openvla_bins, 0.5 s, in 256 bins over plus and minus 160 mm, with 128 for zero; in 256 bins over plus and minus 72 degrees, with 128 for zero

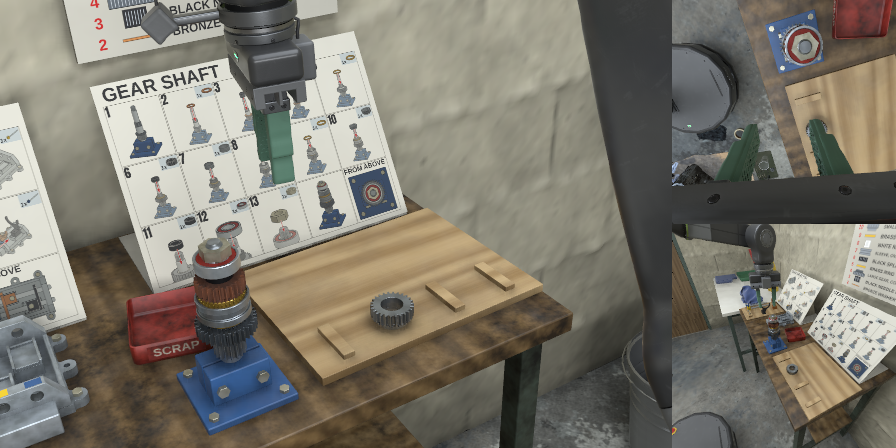R -59 -63 754, 7 87 50, -31 -45 83, 46. Camera 614, -6 -87 -50

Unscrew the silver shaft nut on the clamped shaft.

74 155 156 130 156 144 107
